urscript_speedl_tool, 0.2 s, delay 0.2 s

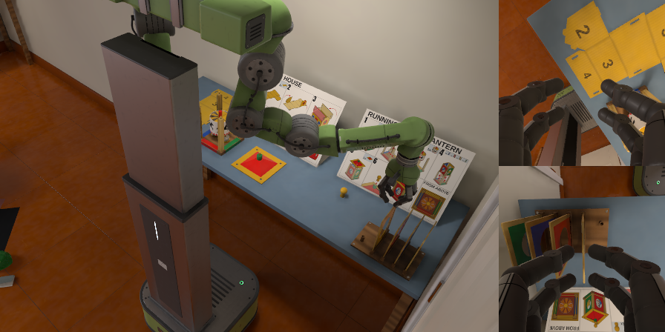R 488 905 856, 4 100 -4, -77 5 64, 14, tips 18 -15 146, 18 15 147, -18 15 146, -18 -15 146. L -342 878 1554, 0 100 0, 95 1 32, 39, tips 18 28 146, 18 -27 147, -18 -27 147, -18 27 147. Base. Camera 1160, 3 68 74, 100 -4 0

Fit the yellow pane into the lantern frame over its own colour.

speedl(in_tool([0.005, 0.009, 0.037, -0.01, -0.02, 0.00]), a=5) # right
rq_move(227) # right
set_thumb([0.000, 0.000, 0.000]) # right
set_index([0.000, 0.000, 0.000]) # right
set_middle([0.000, 0.000, 0.000]) # right
set_ring([0.000, 0.000, 0.000]) # right
speedl(in_tool([0.002, -0.009, 0.001, -0.01, 0.00, 0.00]), a=5) # left
rq_move(176) # left
set_thumb([0.000, 0.000, 0.000]) # left
set_index([0.000, 0.000, 0.000]) # left
set_middle([0.000, 0.000, 0.000]) # left
set_ring([0.000, 0.000, 0.000]) # left
set_base([-0.002, 0.001, 0.00])
